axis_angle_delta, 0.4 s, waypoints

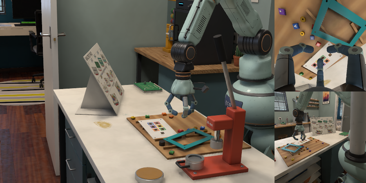R 424 207 80, -1 7 -100, 96 29 1, 39, tips 0 -27 133, 24 14 133, -23 13 133. Base. Camera 1094 1587 590, -32 -91 -26, -95 32 2

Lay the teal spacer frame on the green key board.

position: 1.2 2.7 0.0; rotation: -0.03 -0.05 1.00 50.0; gripper: 3.9; thumb: 0.0 0.0 0.0; index: 0.0 0.0 0.0; middle: -0.1 0.0 -0.1
